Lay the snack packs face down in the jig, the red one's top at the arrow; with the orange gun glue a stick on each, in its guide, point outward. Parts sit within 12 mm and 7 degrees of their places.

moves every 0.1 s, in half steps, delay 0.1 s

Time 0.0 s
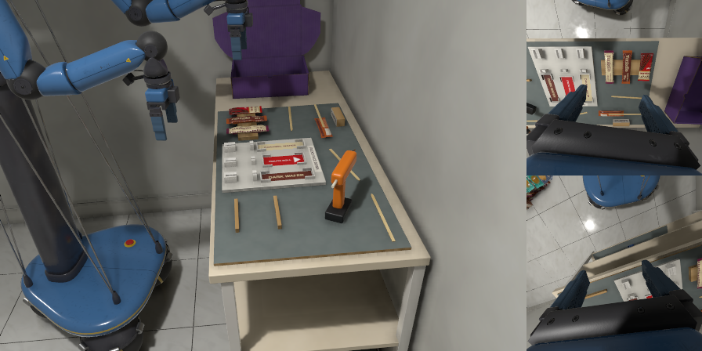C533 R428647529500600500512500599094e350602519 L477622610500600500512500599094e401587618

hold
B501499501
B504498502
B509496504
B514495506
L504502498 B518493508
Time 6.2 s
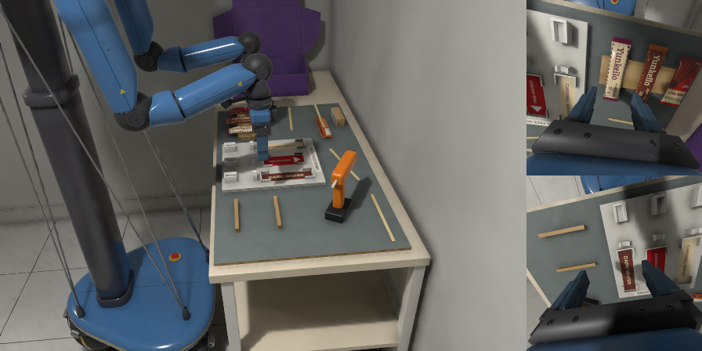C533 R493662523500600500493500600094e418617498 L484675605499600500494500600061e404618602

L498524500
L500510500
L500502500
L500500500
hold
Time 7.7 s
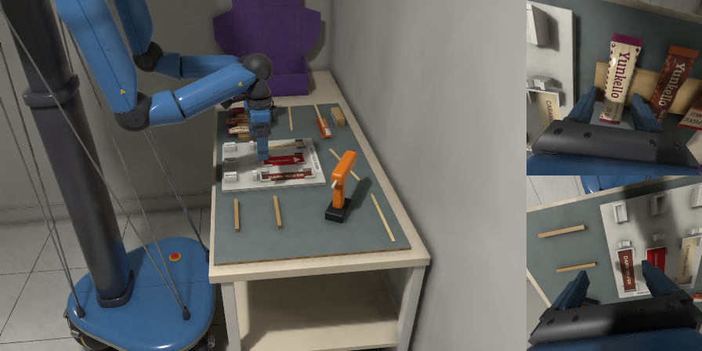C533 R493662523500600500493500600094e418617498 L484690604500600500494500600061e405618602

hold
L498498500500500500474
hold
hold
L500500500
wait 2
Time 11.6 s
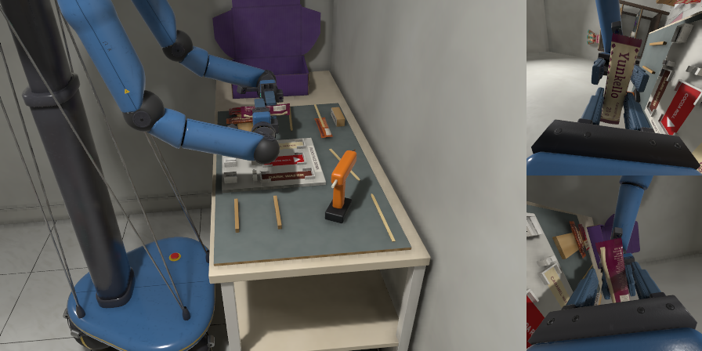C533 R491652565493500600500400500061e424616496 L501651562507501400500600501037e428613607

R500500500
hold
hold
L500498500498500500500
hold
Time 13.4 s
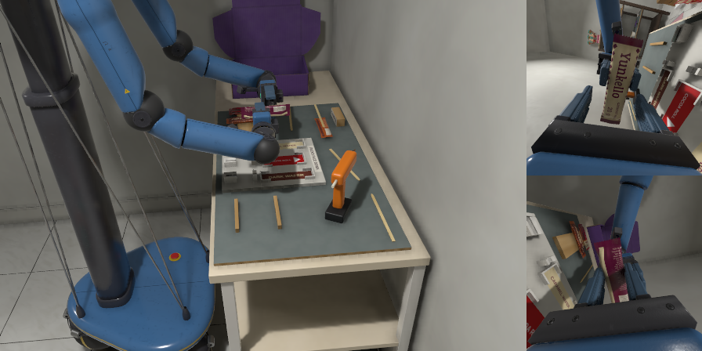C533 R492652565493500600500400500037e425616497 L500651563507500400500600500075e428613608

R511514518482500499500 L492506570514500500500
R511518522470500497500 L487512582532500503500
R511522522458500497500 L481518585548500504500
R513524520450500496500 L477520585554500504500
R513526520446500496500 L477520583556500504500
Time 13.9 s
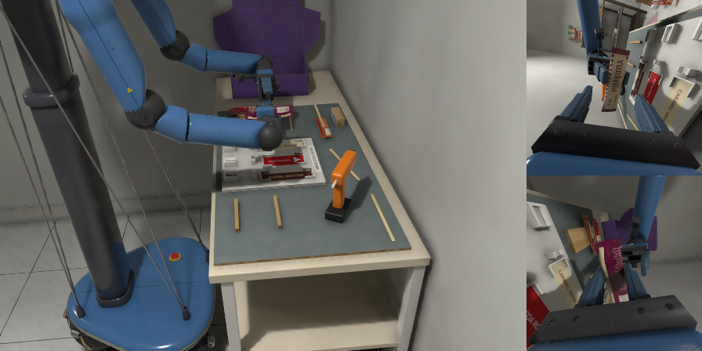C533 R495657571493527596498404527037e425616498 L497655585507528404498596528075e422614612

R515528520444500494500 L475522585558500506500
R515530516444500494500 L475524587556500506500
R516532514444500496500 L475524587556502504500
R514532512442500496500 L475522589556502504500
R514532510442500494500 L473520589556500506500
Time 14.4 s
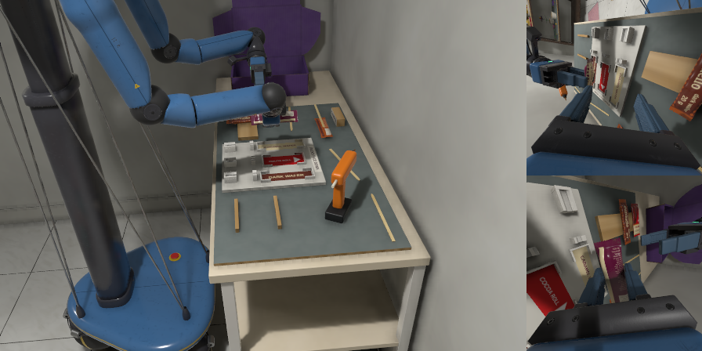C533 R499665576495572569495431572037e429614505 L491661609505573432495569573075e416616612

R512534506444500494500 L473518591558500506500
R510534502444500496500 L475518591558502504500
R508534500444500496500 L475522591556502504500
R508534498444500496500 L475532587554500504500
R506536496448500496500 L477540579552500504500
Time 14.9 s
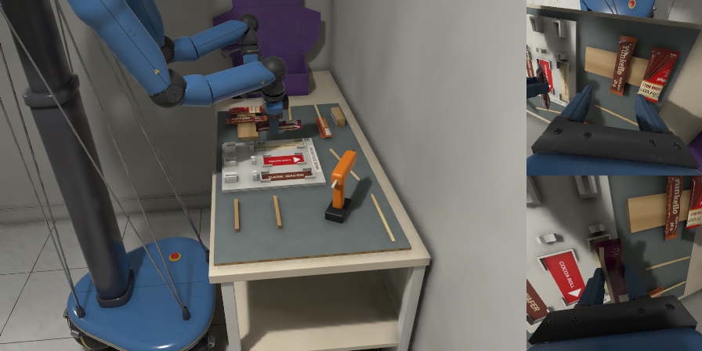C533 R502675577498597522493478597037e439607520 L483667634502597477493523597075e412617610

R502534496466500497500 L484548558536502503500
R500530496484500497500 L491552534520502503500
R500522496 L496542514
R500512500 L498526502
R500506500500500500500 L500512498
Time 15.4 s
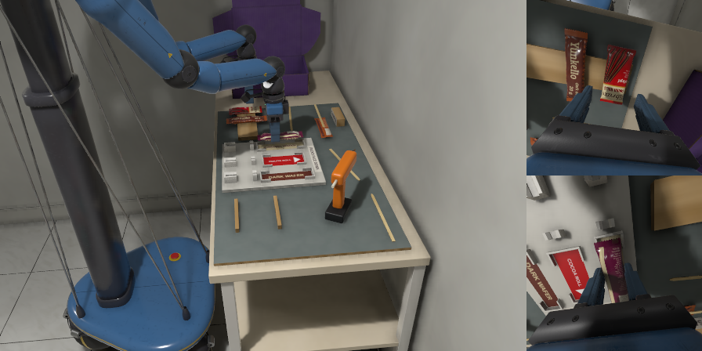C533 R503683576500600500493500600037e443603527 L480678645499600500493500600075e410617608

R500502500
L500500500
hold
R500502500 L500502500
R498518500 L500516500
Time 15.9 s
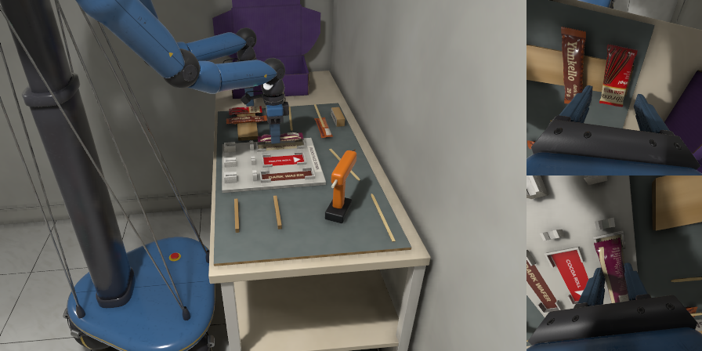C533 R503684576500600500493500600037e444602527 L480680645500600500493500600075e410617608

R498532500 L500532500
R500530500 L500540500
R502522502 L500538500
R500512500 L500528500
L500516500
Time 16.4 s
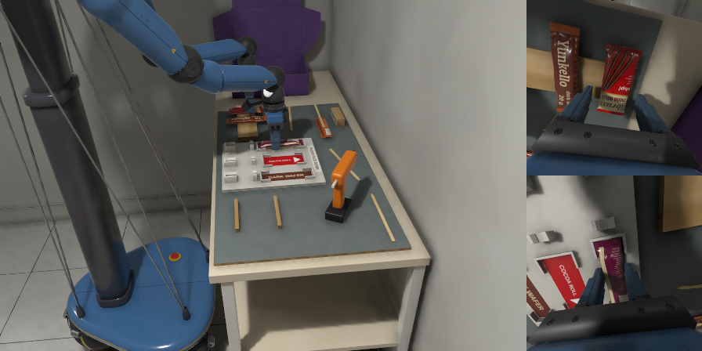C533 R503690576500600500493500600037e446600529 L480689645499600500493500600075e411617609

L500506500
hold
hold
R500500500500500500520 L500500500500500498476
L500500500
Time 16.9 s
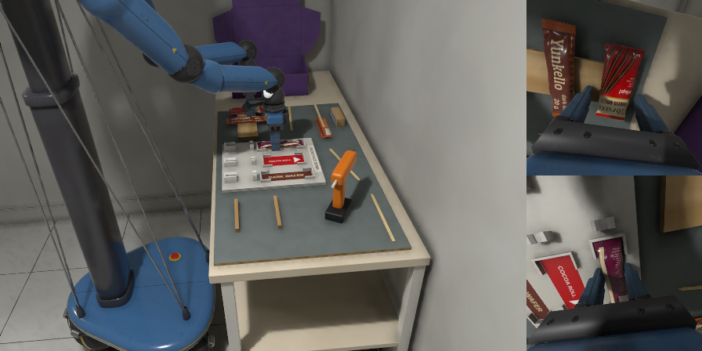C533 R503691576500600500493500600037e446600529 L481690645500600500493500600075e411617609

hold
hold
hold
hold
hold
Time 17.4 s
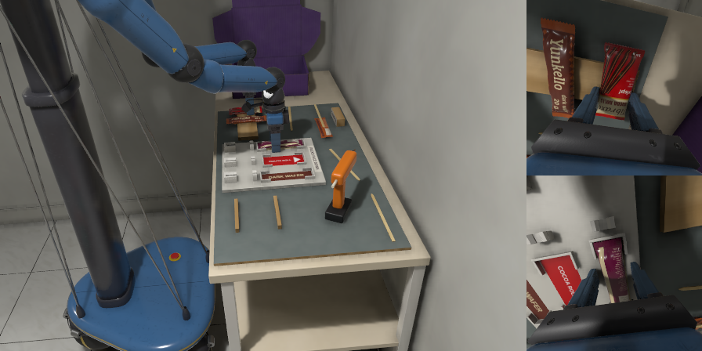C533 R503691576500600500493500600057e446600529 L481690645500600500493500600053e410617609

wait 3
R500492500500500500518 L500488500
R500480500 L500474500
R500464500504500500500 L500454496494500500500
R498452498508500500500 L500434488486500500500
R496448494522500501500 L505422470472500499500
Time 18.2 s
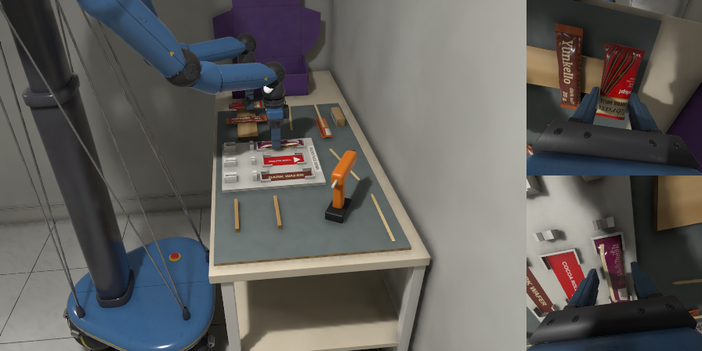C533 R503683576500600503493497600072e443603526 L481680644501600495493505600053e410617609

R494446492536500503500 L512420446458500499500
R493448484546500505500 L518432425450500496500
R493450474552500506500 L523450407448500496500
R491458466554500504500 L525468397448500496500
R489464460554500504500 L525478393446500496500
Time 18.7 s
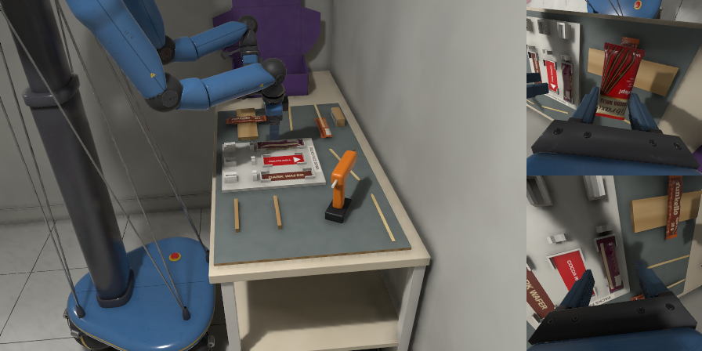C533 R501669571497590544494456590075e431613508 L486664623504588453494547588053e414616611

R487470456554500504500 L525480393446500496500
R489472454554500504500 L525480395446500496500
R490474452554500506500 L525480395446500496500
R488474450554500506500 L527478397446500496500
R488472450554502504500 L527478397448500496500
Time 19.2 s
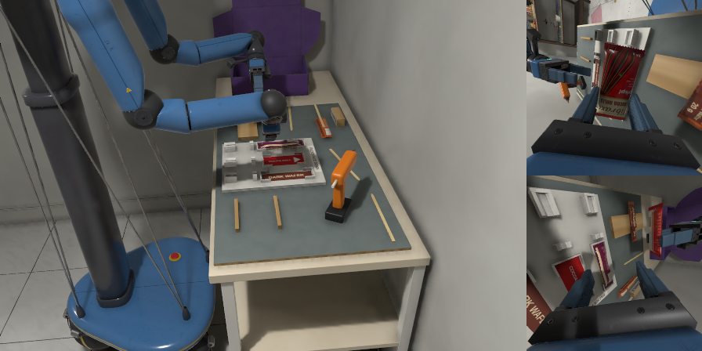C533 R497661558494556582496417556075e423617497 L493659594505555416497584555053e417616611

R488472450552502504500 L525478399448498496500
R485468454552500504500 L525478401448498496500
R481464465552500504500 L525478407450498496500
R484470509548500504500 L520482423458498497500
R488480556540500503500 L516486438466500499500
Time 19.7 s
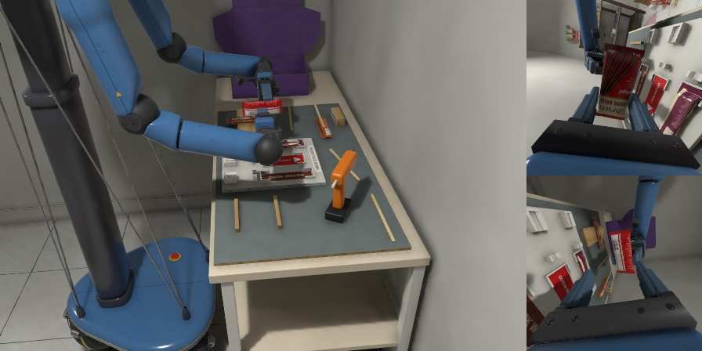C533 R493653550494511599499401511075e423617493 L499653569507512401500599512053e424614609

R492488570524498503500 L511490460476500499500
R494496564 L507494478486498500500
R495500546500500500500 L502498490
R495500526
R498498510
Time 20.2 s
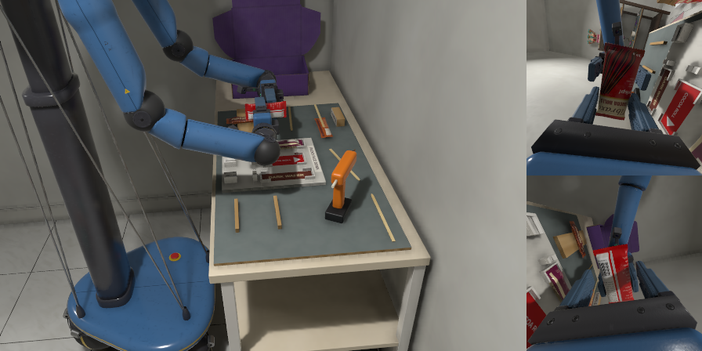C533 R492652564493500600500400500075e424616496 L501651563507500400500600500053e428613608

hold
R500500500
hold
R500500500500500500476
hold
hold
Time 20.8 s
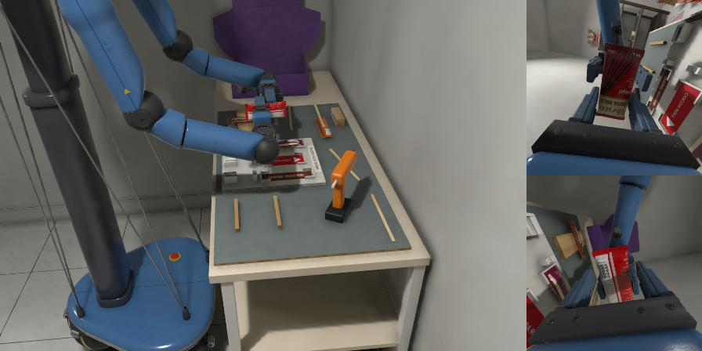C533 R492651564493500600500400500075e424616496 L501651563507500400500600500053e428613608

hold
hold
hold
hold
hold
L498498500500500500508
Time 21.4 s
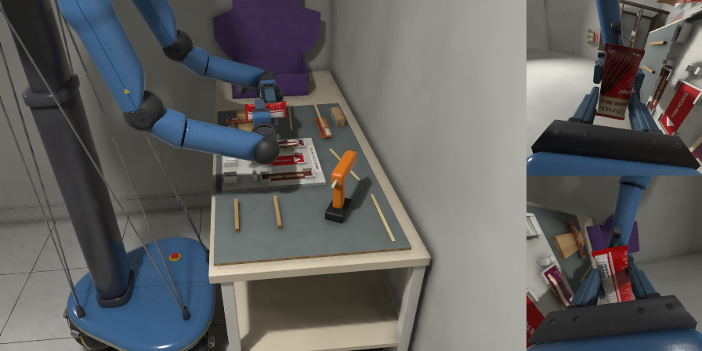C533 R492651564493500600500400500053e424616496 L501652563507501400500600501053e428613608

hold
hold
hold
hold
hold
R500500500 L500500506
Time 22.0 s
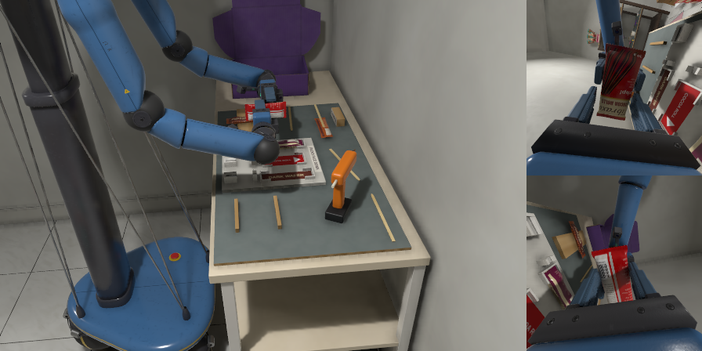C533 R492651564493500600500400500053e424616496 L501651563507501400500600501061e427613608

R502502500 L499500516
R508506498496500500500 L497502534504500500500
R512512496492500500500 L492504554512500500500
R516516497482500497500 L488510566526500501500
R516520497468500497500 L486516564542500503500
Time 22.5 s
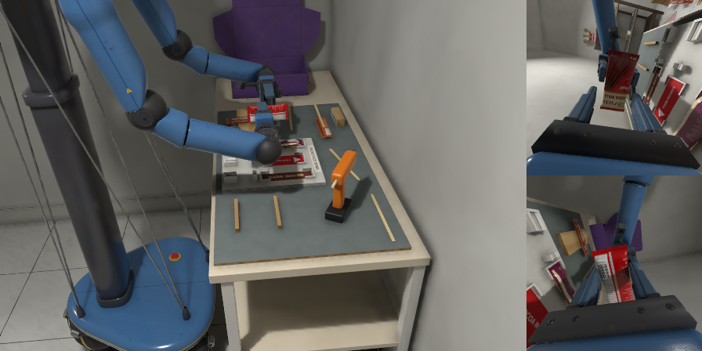C533 R494654564493507599499400507053e426616496 L499653574508511401499599511061e425613610

R514524494458500497500 L482518561550500506500
R514528492452500496500 L482518561552500504500
R516530493450500496500 L480520559554502504500
R516530491448500496500 L478522559554502504500
R516530491448500496500 L478522561554500504500
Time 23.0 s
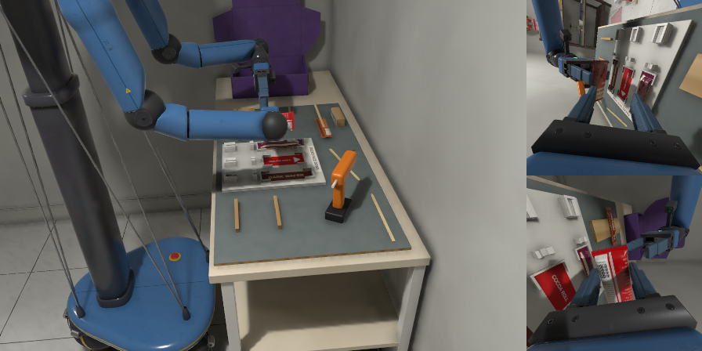C533 R499662562494550586497413550053e425616497 L494658591506557418496582557061e417616610

R514530490448500496500 L478522563554500504500
R512530488448500496500 L476520565554500506500
R510530486450500496500 L474520565554500506500
R510530486450500496500 L474522563554500504500
R510530486448500494500 L476524561554502504500
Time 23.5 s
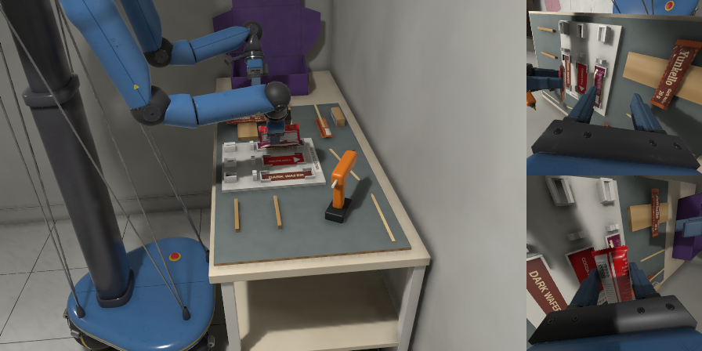C533 R502671558496585553494447585053e429615502 L487664609504590457493543590061e410617607

R509530484448500494500 L478528561554502506500
R509526484448500496500 L480536559552500506500
R504526486450500496500 L482542547544500503500
R504528488452500496500 L487550532528500501500
R502528490464500497500 L493544518514500500500
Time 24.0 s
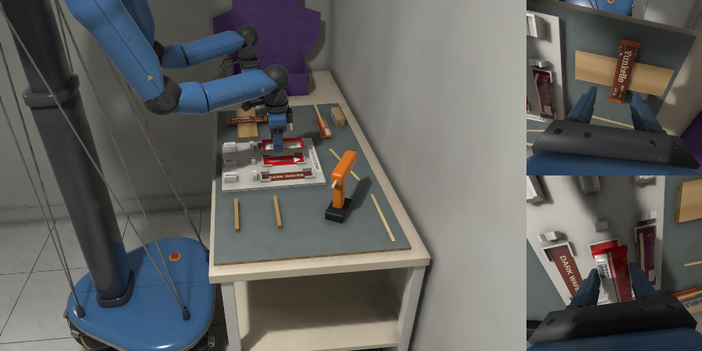C533 R504679555499600507493493599053e435611511 L483675623500600497492503600061e405618604

R502524496 L496532508506500500500
R500522498496500500500 L498518502
R500514498
R500506500 L500500498
hold
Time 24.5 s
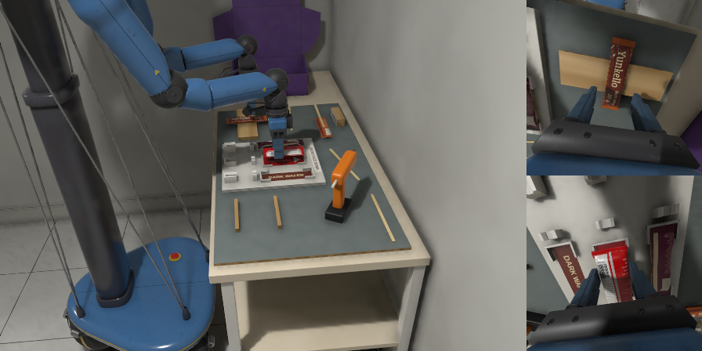C533 R504684554500600500493500600053e437610514 L482679624500600500492500600061e405618604

hold
hold
R498512500 L500518500
R498522498 L500534500
R500526500 L500540500500502500500
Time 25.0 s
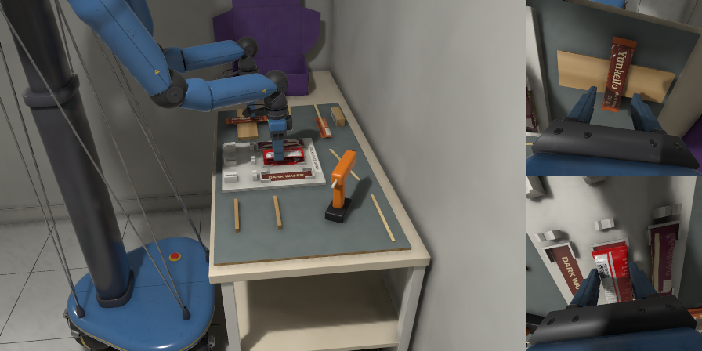C533 R504686554500600500493500600053e437610514 L482683624500600500492500600061e405618604

R500524500 L500538500
R500518500 L500528500
R500512500 L500516500
hold
hold
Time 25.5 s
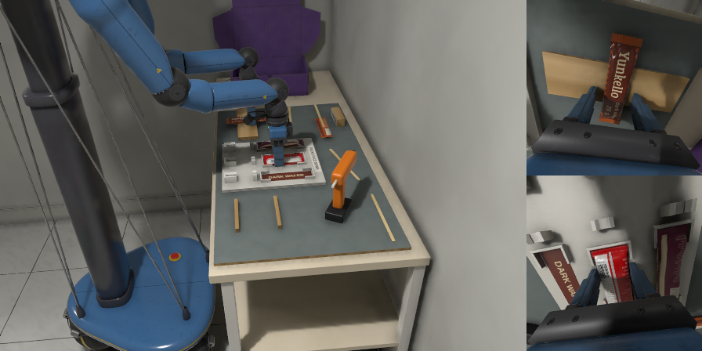C533 R504690554500600500493500600053e438609514 L482690624500600500493500600061e406618604

hold
hold
R498502500500500500518 L500500500500500500474
hold
hold
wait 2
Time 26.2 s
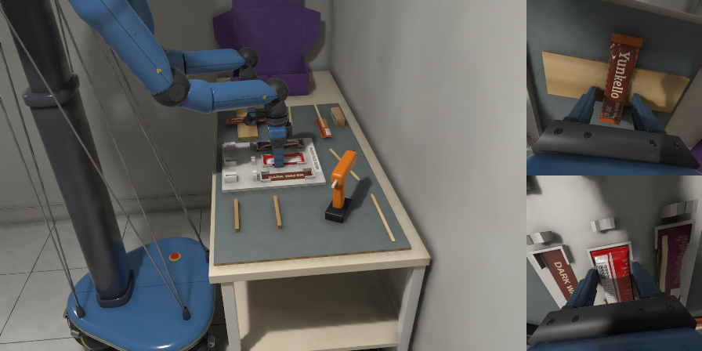C533 R504691554500600500493500600069e438609514 L482690624500600500493500600061e406618604

hold
hold
hold
hold
hold
R500490500500500500490 L500490500
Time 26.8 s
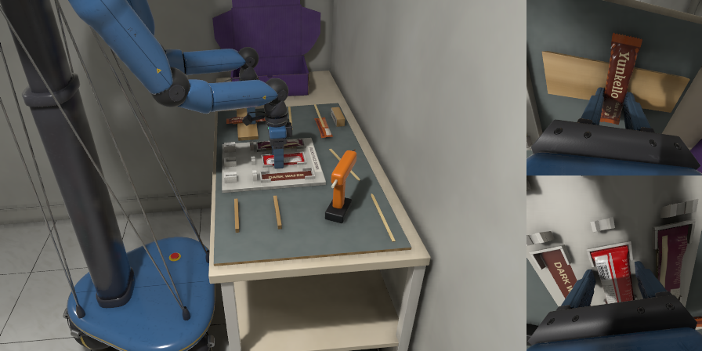C533 R504691554500600500493500600071e438609514 L482690624500600500493500600037e406618604

R500480500 L500476498
R500466500506500500500 L500454496492500500500
R498452500514500500500 L500436490480500499500
R496450500530500503500 L505430476466500499500
R494452502546500505500 L509432462456500497500
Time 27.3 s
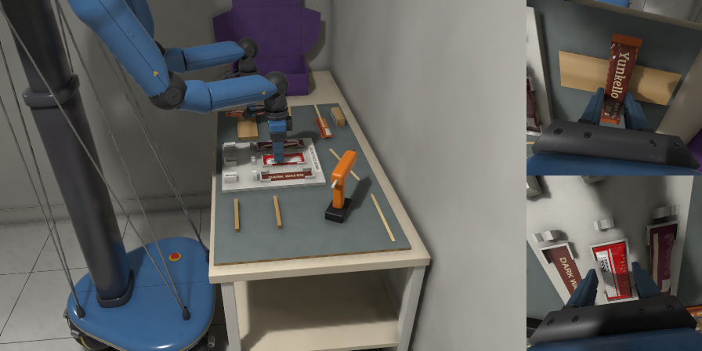C533 R504682554500600508493492599061e434612510 L483678622501599489493511599037e406618605

R492454500552500506500 L516438448452500496500
R492456496552500504500 L518446435450500496500
R490458492554500504500 L520460427448500496500
R488458488554500504500 L522470423448500496500
R485460482552500504500 L525476421448500496500
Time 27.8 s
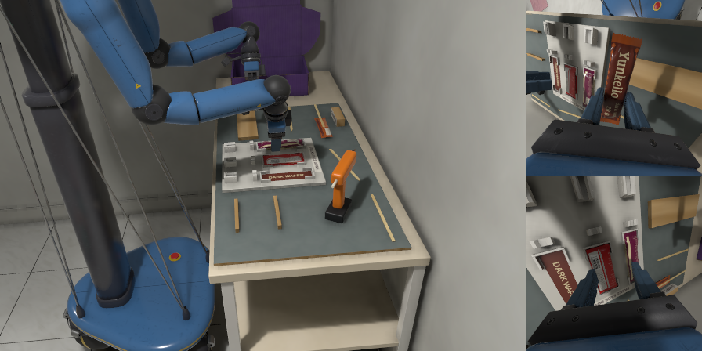C533 R501670553496584554494446584061e426616499 L487664605504584446495554584037e411617607

R483464477552500504500 L525480421448500496500
R483464477554500504500 L525480421450500496500
R481466477554500506500 L525480421450498496500
R479464481552500506500 L526478423448498496500
R476462491552500504500 L524478423448500496500
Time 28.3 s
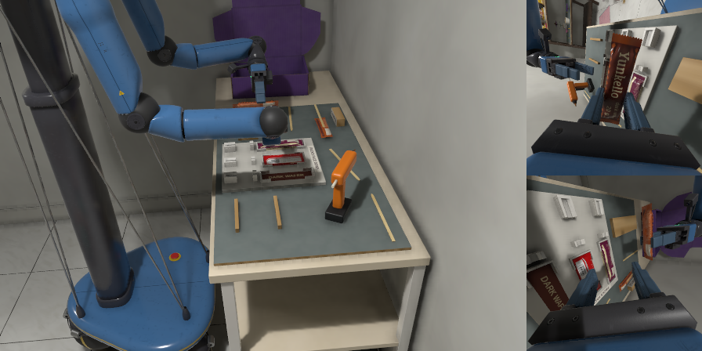C533 R497659547494547588497412547061e421617494 L494658584506549413497587549037e417616608

R480464515552500504500 L524480427450500496500
R485472536552500504500 L522480431454498497500
R488482552542500503500 L520482443460498499500
R492490560530500503500 L515488454468500499500
R496494558516500503500 L511492470480500497500
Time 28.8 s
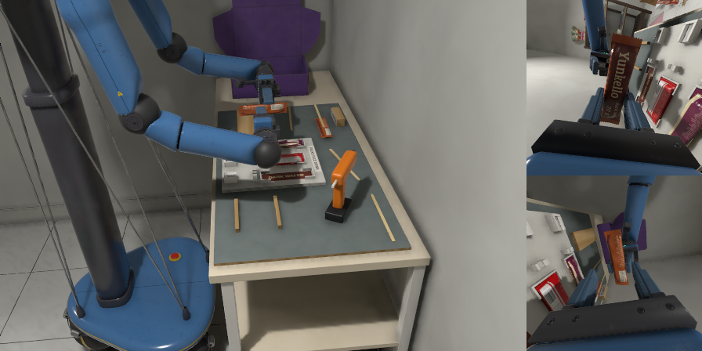C533 R492652555493504600500400504061e424616495 L500652566507508401499600508037e426613608

R496496548 L505496482488500498500
R495498532 L500498492494500500500
R495500518
R498500508 L498500500
R500500502
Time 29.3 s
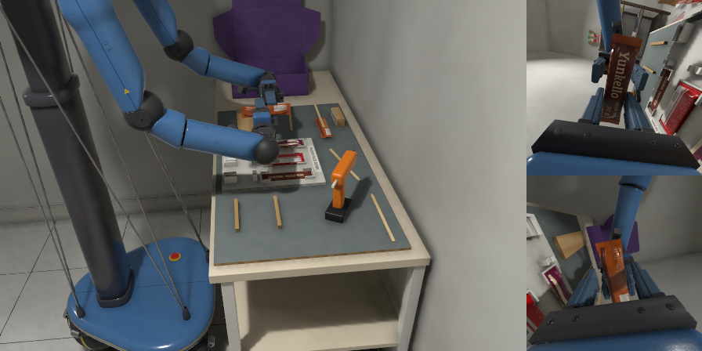C533 R491651565493500600500400500061e424616496 L501651562507500400500600500037e428612608

hold
hold
R500500500500500500474
hold
hold
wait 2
